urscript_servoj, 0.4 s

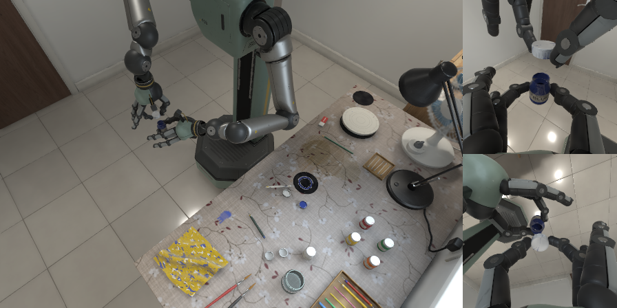R joints 129 -12 -127 87 -45 40 -153, 502 97 205, 0 0 -100, 97 -26 0, 24, tips 0 -22 144, 23 89 140, 0 20 146, -23 78 145. L joints -3 26 7 121 -67 -6 128, 495 108 138, 48 -82 -30, -87 -50 -1, 27, tips 0 23 144, 23 -78 145, 0 -21 146, -23 -78 145. Torso joints 668. Camera 753 789 965, -37 -41 -83, -74 67 0
servoj([2.2509, -0.2014, -2.2209, 1.5144, -0.7912, 0.7056, -2.6763]) # right
rq_move(206) # right
set_thumb([0.000, -0.022, 0.144]) # right
set_index([0.023, 0.089, 0.140]) # right
set_middle([0.000, 0.020, 0.146]) # right
set_ring([-0.023, 0.078, 0.145]) # right
servoj([-0.0493, 0.4524, 0.1194, 2.1067, -1.1651, -0.1015, 2.2364]) # left
rq_move(201) # left
set_thumb([0.000, 0.023, 0.144]) # left
set_index([0.023, -0.078, 0.145]) # left
set_middle([0.000, -0.021, 0.146]) # left
set_ring([-0.023, -0.078, 0.145]) # left
set_torso([0.668])

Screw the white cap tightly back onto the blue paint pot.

rq_move(236) # right
set_thumb([0.000, -0.008, 0.140]) # right
set_middle([0.000, -0.001, 0.138]) # right
servoj([-0.0333, 0.4436, 0.1007, 2.0986, -1.1598, -0.1174, 2.2356]) # left
rq_move(231) # left
set_thumb([0.000, -0.003, 0.132]) # left
set_index([0.023, -0.079, 0.144]) # left
set_middle([0.000, 0.019, 0.124]) # left
